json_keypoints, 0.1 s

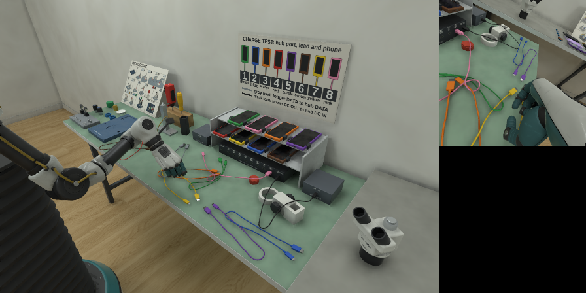R 423 -492 818, 22 -10 -97, -41 -91 0, 5, tips 17 32 107, 18 62 108, 7 43 74, -10 40 66, -22 39 59. Base. Camera -262 -978 1442, 78 35 -52, 39 -92 -4
{"arm": {"points": [396.6, -480.5, 934.9, 427.9, -480.5, 818.4, 417.6, -503.6, 818.4], "thumb": [17.1, 32.2, 106.6], "index": [17.9, 61.8, 108.0], "middle": [6.7, 43.2, 74.1], "ring": [-9.9, 40.4, 65.8], "little": [-21.6, 39.5, 59.2]}, "base": [0.0, 0.0, 0.000]}

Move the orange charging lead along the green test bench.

{"arm": {"points": [418.0, -434.9, 934.5, 445.3, -432.7, 817.0, 435.4, -456.1, 817.0], "thumb": [17.1, 31.3, 106.5], "index": [17.9, 61.6, 108.0], "middle": [6.6, 43.4, 73.5], "ring": [-9.9, 40.4, 65.7], "little": [-21.3, 39.5, 59.0]}, "base": [0.0, 0.1, 0.000]}
